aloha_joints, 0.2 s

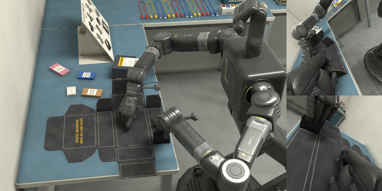R joints 76 31 -79 94 77 -55 -4, 503 -18 -1, 1 0 -100, 42 91 1, 29, tips 16 16 107, 16 78 107, 6 44 74, -10 40 66, -21 40 59. L joints 76 55 -73 119 96 -62 -25, 379 117 51, 1 0 -100, -11 99 0, 0, tips 18 -41 106, 19 -55 108, 6 -43 72, -10 -40 66, -21 -39 59. Torso joints 247. Base. Camera 615 1183 1175, -10 -76 -64, -99 12 1
[1.326, 0.960, -1.278, 2.084, 1.672, -1.080, -0.428, 0.00, 0.018, -0.041, 0.106, 0.019, -0.055, 0.108, 0.006, -0.043, 0.072, -0.010, -0.040, 0.066, -0.021, -0.039, 0.059, 1.334, 0.540, -1.386, 1.642, 1.337, -0.956, -0.074, 0.30, 0.016, 0.016, 0.107, 0.016, 0.078, 0.107, 0.006, 0.044, 0.074, -0.010, 0.040, 0.066, -0.021, 0.040, 0.059, 0.247, 0.000, 0.000, 0.000]

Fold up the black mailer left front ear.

[1.326, 0.952, -1.277, 2.065, 1.682, -1.086, -0.438, 0.00, 0.020, -0.054, 0.097, 0.022, -0.040, 0.098, 0.006, -0.043, 0.069, -0.010, -0.040, 0.063, -0.021, -0.039, 0.057, 1.311, 0.538, -1.398, 1.626, 1.332, -0.939, -0.091, 0.35, 0.015, 0.015, 0.107, 0.015, 0.083, 0.110, 0.006, 0.044, 0.074, -0.010, 0.040, 0.066, -0.021, 0.040, 0.059, 0.247, 0.000, 0.000, 0.000]
